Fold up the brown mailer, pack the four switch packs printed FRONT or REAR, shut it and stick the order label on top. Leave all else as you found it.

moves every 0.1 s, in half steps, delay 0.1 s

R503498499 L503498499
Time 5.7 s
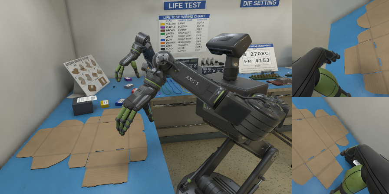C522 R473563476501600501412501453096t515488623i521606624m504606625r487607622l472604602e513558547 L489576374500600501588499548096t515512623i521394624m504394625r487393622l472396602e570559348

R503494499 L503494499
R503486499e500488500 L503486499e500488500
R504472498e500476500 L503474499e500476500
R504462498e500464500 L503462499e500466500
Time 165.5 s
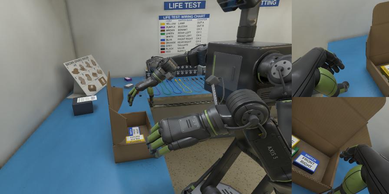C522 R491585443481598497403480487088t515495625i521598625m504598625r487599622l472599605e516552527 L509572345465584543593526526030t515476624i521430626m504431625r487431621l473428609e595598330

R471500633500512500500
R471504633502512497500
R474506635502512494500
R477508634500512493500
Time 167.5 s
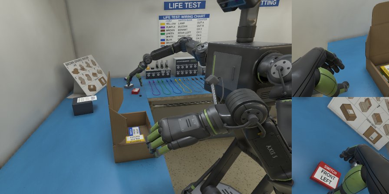C522 R473601563500600499401500516088t515495625i521598625m504598625r487599622l472599605e570529561 L509572345465584542593526526030t515476624i521430626m504431625r487431621l473428609e595598330

hold
hold
R503498495
hold
hold
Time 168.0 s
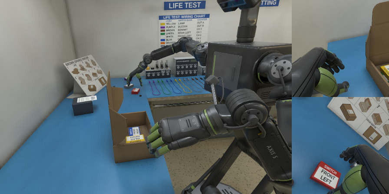C522 R473601563500600500401500516088t515495625i521598625m504598625r487599622l472599605e570529561 L509572345465584542593526526030t515476624i521430626m504431625r487431621l473428609e595598330

hold
R506512487t500509500i500490500m500490500r500490500l500491504
R508528476t500511500i500488500m500488500r500489500l500490504
R506536480i500489500m500488500r500489500l500489503
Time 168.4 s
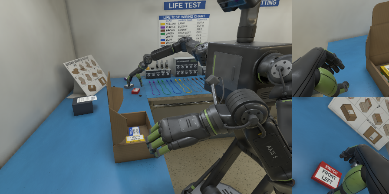C522 R474602562500600500401500516084t515497625i521596626m504596625r488596622l472597606e570529561 L509572345465584542593526526030t515476624i521430626m504431625r487431621l473428609e595598330

R502536489t500509500i500489500m500488500r500489500l500488501
R502536497t500509500i500489500m500489500r500489500l500490500
R501534498t500509500i500496500m500495500r500495500l500496500
R503520499t500503500i500499500r500496500l500498500
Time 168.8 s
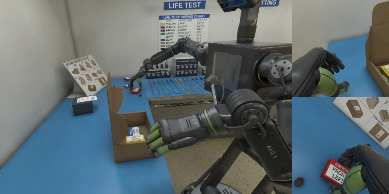C522 R474610559500600500401500516054t515510625i521580626m504580626r488581622l473580609e567530560 L509572345465584542593526526030t515476624i521430626m504431625r487431621l473428609e595598330

Rt500502499i500496499m500497499
Rt500508499i500492499m500495499r500492500l500493500
Rt501515498i500488499m500493499
Rt501516498i500491499r500496499l500495500
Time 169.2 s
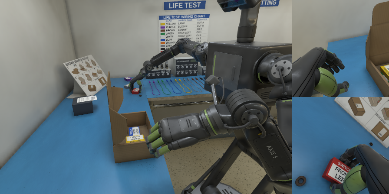C522 R474613559500600500401500516047t515514624i521576625m504576625r488576622l473577609e566531560 L509572345465584542593526526030t515476624i521430626m504431625r487431621l473428609e595598330

Rt501518497i500490498m500494499r500497499l500496500
Rt500516497l500496500
Rt499514498i500492499m500496500r500499500l500500499
Rt499512499i500493500l500500499
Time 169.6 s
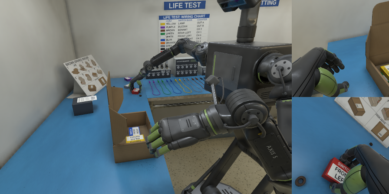C522 R474613560500600500401500516044t516515624i521574625m504574625r487573622l472572610e566531560 L509572345465584542593526526030t515476624i521430626m504431625r487431621l473428609e595598330

Rt498510499i500494500m500497500
Rt498508499i500495499l500499500
R501496498t498506499i500496499m500498499
R501478498t499504500i500497500
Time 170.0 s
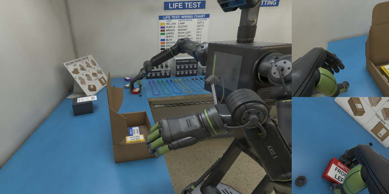C522 R474613559499600500401500516045t515514624i521574626m504574626r487574622l472573609e566531560 L509572345465584542593526526030t515476624i521430626m504431625r487431621l473428609e595598330

R502454497t499504500i500498500
R504426486m500499500
R506412468e531488503
R513430428501496503500t500507499i500497499m500498500e527492503
